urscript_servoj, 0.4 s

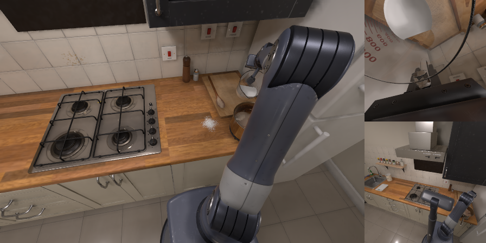R joints 31 33 77 11 21 -12, 621 -323 238, 67 -33 -66, 45 89 2, 22. Torso joints 566. Base. Head -10 52. Camera 15 140 675, 61 -11 -79, -17 -99 0
servoj([0.5463, 0.5831, 1.3472, 0.1931, 0.3692, -0.2175])
rq_move(204)
set_torso([0.566])
set_base([0.000, 0.000, 0.0000])
set_head([-0.1731, 0.9063])

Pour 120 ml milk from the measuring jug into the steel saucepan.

servoj([0.6265, 0.5489, 1.4146, 0.8730, 0.4319, -1.0655])
rq_move(255)
